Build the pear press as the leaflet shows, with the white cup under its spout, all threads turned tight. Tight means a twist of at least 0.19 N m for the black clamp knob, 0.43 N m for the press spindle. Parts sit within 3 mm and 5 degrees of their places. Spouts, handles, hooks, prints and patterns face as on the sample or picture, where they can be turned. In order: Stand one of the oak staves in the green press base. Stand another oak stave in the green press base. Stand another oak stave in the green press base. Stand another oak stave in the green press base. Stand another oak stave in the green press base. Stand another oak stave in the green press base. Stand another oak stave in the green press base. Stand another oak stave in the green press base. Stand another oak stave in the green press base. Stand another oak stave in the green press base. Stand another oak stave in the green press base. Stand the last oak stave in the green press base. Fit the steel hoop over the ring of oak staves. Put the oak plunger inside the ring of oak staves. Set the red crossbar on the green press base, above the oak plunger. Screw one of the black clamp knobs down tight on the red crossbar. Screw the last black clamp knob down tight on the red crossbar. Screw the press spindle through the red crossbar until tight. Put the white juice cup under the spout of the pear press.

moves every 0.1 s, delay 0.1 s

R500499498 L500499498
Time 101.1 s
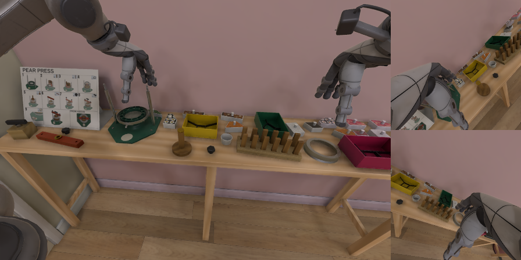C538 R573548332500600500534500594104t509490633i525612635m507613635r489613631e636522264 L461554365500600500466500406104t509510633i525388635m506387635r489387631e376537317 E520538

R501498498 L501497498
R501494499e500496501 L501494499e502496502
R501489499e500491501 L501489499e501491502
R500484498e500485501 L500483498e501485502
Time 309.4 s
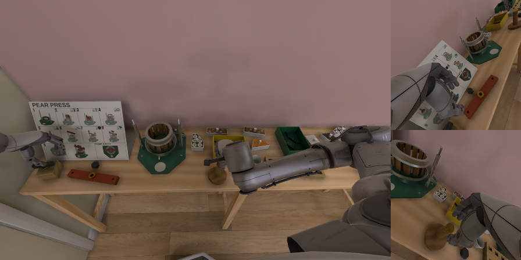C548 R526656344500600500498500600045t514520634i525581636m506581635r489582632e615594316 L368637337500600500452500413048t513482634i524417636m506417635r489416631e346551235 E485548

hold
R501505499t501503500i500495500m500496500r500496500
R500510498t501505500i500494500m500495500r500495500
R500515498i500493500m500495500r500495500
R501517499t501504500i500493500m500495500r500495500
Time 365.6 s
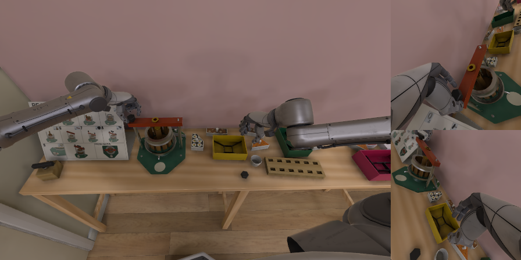C548 R555637361500600499448500585039t514523634i525578636m507578635r489579631e640552299 L432630382499600500432499426015t515471633i517427634m507453578r489456570e373571287 E485548

L499498502500525500500t504463485i504527490m500500496r500500497
L500498503500525500500t505459482i506531487m500500497r500500497
L500497503500523500500t505459482m500500497r500500497
L501498503500517499500t505459482m500500497r500500497
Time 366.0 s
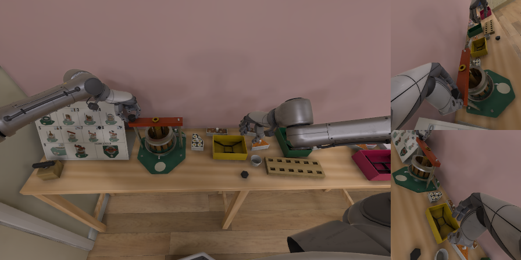C548 R555637362500600499448500585039t514523634i525578636m507578635r489579631e640552299 L432630382499600500412499453012t515469633i516428634m507453574r490457566e377570292 E485548

L501498503500512499500t505459482m500500497r500499497
L500500500500500500500t505459482m500500497r500499497
Lt505459482m500500497
Lt505460482m500499497r500499498
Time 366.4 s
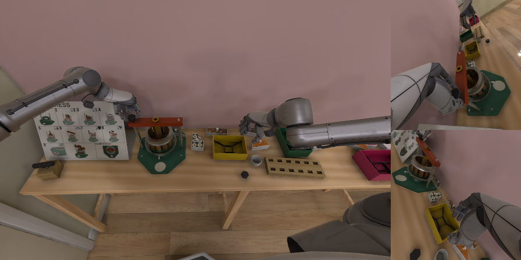C548 R555637362500600499448500585039t514523634i525578636m507578635r489579631e640552299 L432630381499600500410500457012t515469634i516428634m507453570r489456562e377570292 E485548

Lt505460482
Lt505460482m500499499r499499499
Lt505460482r499498499
Rt500498500i499503500m500498499 Lt505460482
Rt498490502i497512502m499485490r499491496 Lt505460482
Rt496478501i495524501m499473473r499472480 Lt505460482
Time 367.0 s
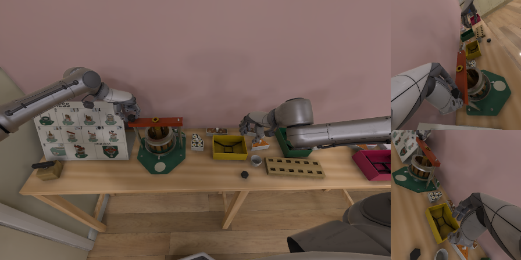C548 R555637362500600499448500585040t514522634i525580636m507576634r489578631e640552299 L432630381499600500410499457013t515469634i516428634m507452568r488453560e377570292 E485548

Rt496473499i495525499m500476459r500465457 Lt505460482
Rt497478497i494520496m502486459r501478451 Lt505460482
Rm501495478r501494465 Lt505460482
Rm500497492r501500486 Lt505460482
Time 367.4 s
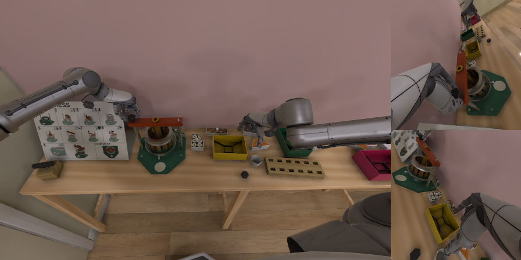C548 R555637361500600499448500585067t509495634i519607636m507548592r489542588e640552299 L432630381499600500410500457013t515469634i516428634m507452568r488453560e377570292 E485548

Rm500500496r500500494 Lt505460482
Rt500499500 Lt505460482
Rt500501501i500499501 Lt504462484i505530488
R500502498t501507501i500491502m500500499 L501499499t502481494i503515496
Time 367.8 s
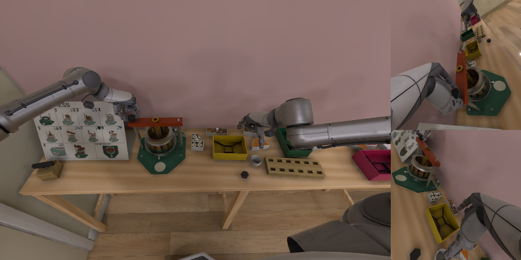C548 R555637361500600499448500585074t509490633i516612634m507547581r489543572e640552299 L432630381499600500410500457013t515469634i516428634m507452568r488453560e377570292 E485548

R501507495500499500500t502511501i500487502 Lt500501500i500500501
R501517491500497500500i500486500 Li500499500
R502528486500495500500t501506500i500490499 L501499499
R503538481500492500500i500491500 Lt500499499i500499499
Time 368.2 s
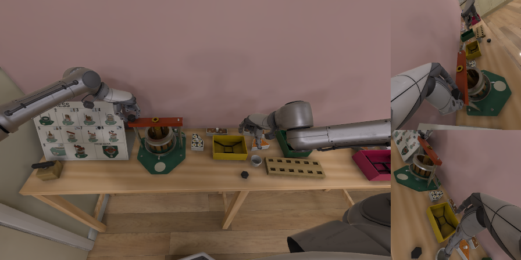C549 R556642359500600499445501584054t510501636i516597636m507547580r489543572e640556298 L432630381499600500410500457017t515472634i516426634m507452568r488453560e377570291 E485548

R504544478500489500500t501502498i500491500 Lt500500499i500498500
R504547476500487500500t501505500i500490500 L500495498t500504499i500495500m500500501r500501501
R504548476500487500500t502509500i500495500 L500489498t499510500i500491501m500501506r500502505
R503545478500489500500t502510500i500496500 L498484497500499500500r500501505
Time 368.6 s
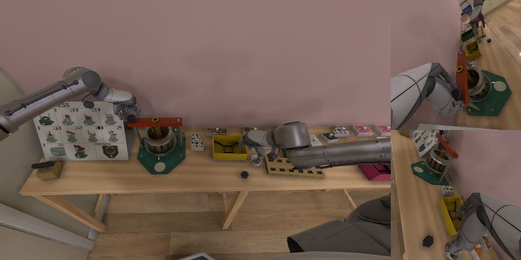C549 R557657352500600499435501576046t511504634i516586635m507547580r489543571e641564295 L432629381499600500410500457020t515474633i516424634m507452568r488453560e377570291 E485548

R502541481500491500500t502511500 L496482496t499505501i500496501m500500507r501501506
R501531486500494500500t500499500 L488485489500497500500t500500501i500500501m499500506r501501505
R500520492501497500500t500506500i501491499m500500498r500501499 L478490479500495500500m499500505r500501505
R499509497501498500500t500499500i500499500m499500500r500501500 L466496470500492500500t500499500m500500503r500501503e470492468
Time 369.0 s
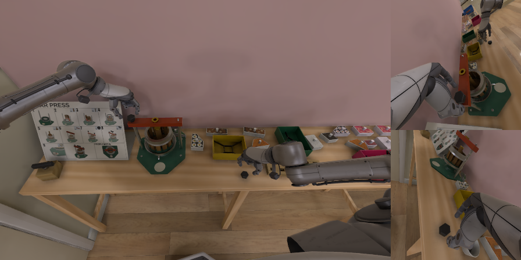C549 R558675344500600499425501567034t513515634i517583635m507547580r489543571e640575292 L430623379499600500410499455031t513482634i516417635m507453577r489455568e374567289 E485548

R499504498t500503500m500500501 L460498464500490499500i500501500r500501502
R499500499500500500500t500503500m500500501 L457500461500488499500m500500501
Rt500509499i500492499m500500499r500500499 L456503461500487500500
R500499499t500501500i499501500m501500500r500499500 L456505464499486500500
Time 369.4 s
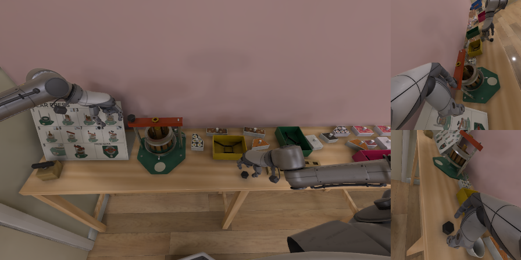C548 R558677344500600499424500565030t513518634i517581635m507547580r489544571e640577292 L414622365499600501419500442029t513481634i516418636m507453580r489457571e358563268 E485548

Rt500501500i500501500m500500501 L456507465499485499500
Rt500499500i500505500m500500501 L455510467500484499500
Ri500502500 L454513468500485500500e485492459
L453515470500486500500e488491462
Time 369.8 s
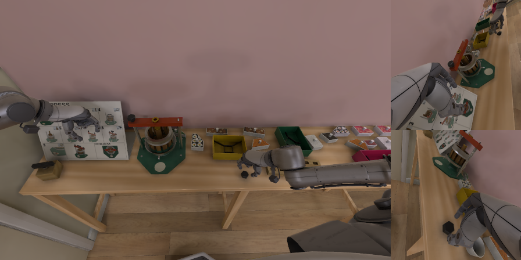C548 R558678344500600499424500565028t514520634i517581635m507547581r489543571e640577292 L395626351500600501433500425029t513481634i516418636m507453580r489457571e349560249 E485548

L453517473499487500500
L456518475499488500500
L460517478500490500500
L468514483500494500500
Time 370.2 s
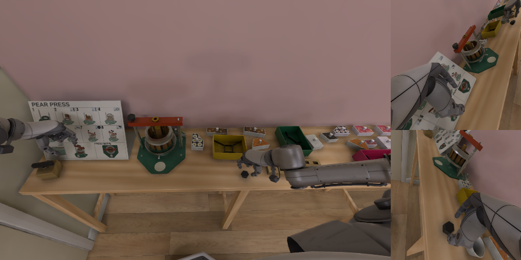C548 R558677345500600499424500565028t514520634i516582635m507547581r489543571e640577292 L377632341500600500448500415029t513481634i516418636m507453580r489457571e346557236 E485548

L478509488500496500500
L489504494
R501500499
hold
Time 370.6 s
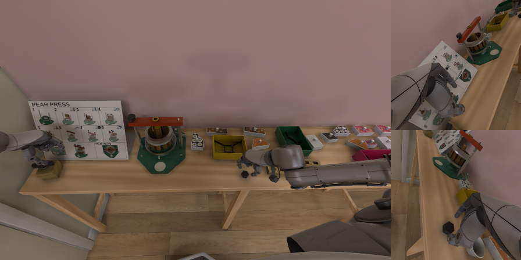C548 R558677345500600499424501565028t514520634i516582635m507547581r489543571e640577292 L369636337501600500452500412029t513481634i516418636m507453580r489457571e346557233 E485548

hold
L500499498
hold
R500500499t500501500i500498500
R500503499t501504500i500496500
